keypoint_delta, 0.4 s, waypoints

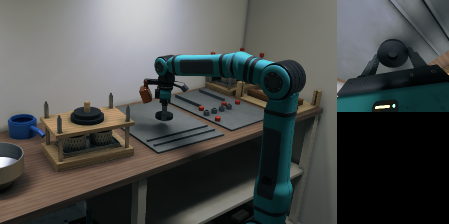R 21 677 1717, 0 100 1, 0 1 -100, 77. Base. Camera 749, 2 36 93, 100 -6 0

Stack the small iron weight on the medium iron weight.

R410405395500500490500500510 B500500500
